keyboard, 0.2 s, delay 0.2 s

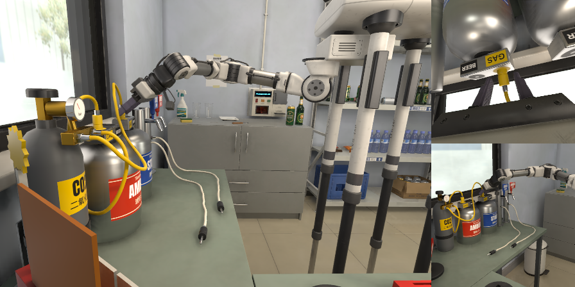R -294 79 792, -77 64 2, -2 1 -100, 44. Base. Camera 390, 1 22 98, 100 -3 0

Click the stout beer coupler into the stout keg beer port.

> d37 s13 k1 e1 l1
